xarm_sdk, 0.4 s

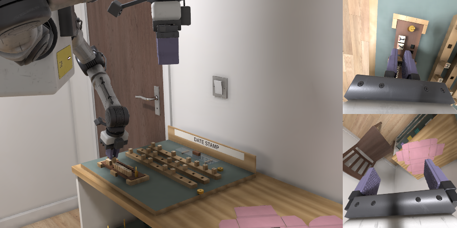R 365 -368 1401, 0 0 -100, 0 100 0, 94. L 161 369 930, -20 30 -93, 83 55 0, 13. Base. Camera 332 -1241 1513, 4 96 -26, 100 -5 -4
right.set_servo_cartesian([364.7, -367.7, 1400.7, -180.0, 0.0, 180.0])
right.set_gripper_position(850)
left.set_servo_cartesian([160.6, 369.0, 929.6, -179.7, -20.9, 123.6])
left.set_gripper_position(117)
base.move(0.0, 0.0, 0.0)

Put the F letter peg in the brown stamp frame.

right.set_servo_cartesian([364.6, -367.2, 1400.5, -180.0, 0.0, 180.0])
left.set_servo_cartesian([160.6, 368.3, 925.0, -179.8, -21.0, 123.6])
left.set_gripper_position(0)
